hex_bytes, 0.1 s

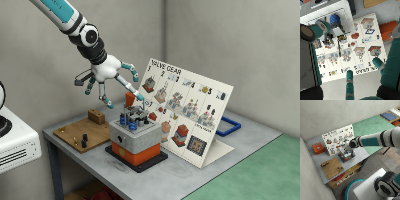R -112 502 1174, 36 86 36, 40 -49 77, 114, tips 0 -69 147, 113 -37 129, 37 51 147, -38 51 147, -112 -37 129. Base. Camera 755, -1 42 91, 100 1 0

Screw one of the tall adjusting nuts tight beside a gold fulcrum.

8A27EC7DE7E28298B063280081E8008008008007E97DF8008177DF800800800800800800800
